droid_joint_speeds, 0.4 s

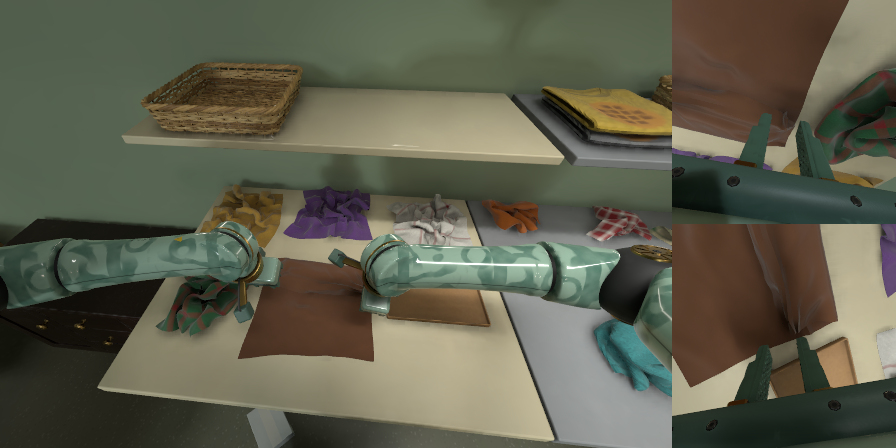R joints 74 22 -97 107 75 -92 34, 437 -36 886, 31 7 -95, 95 -11 31, 29. L joints 66 49 -87 118 72 -90 101, 440 200 885, 32 0 -95, 0 100 -1, 29. Torso joints 368. Base. Head 6 46. Camera 136 8 1406, 69 7 -72, 10 -100 0

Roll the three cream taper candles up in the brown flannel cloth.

[-0.09, 0.00, -0.01, 0.19, -0.10, -0.17, 0.78, 0.73, -0.07, 0.05, -0.04, 0.20, -0.12, -0.08, 0.19, 0.71, 0.000, 0.000, 0.000, 0.000, 0.00, 0.00]
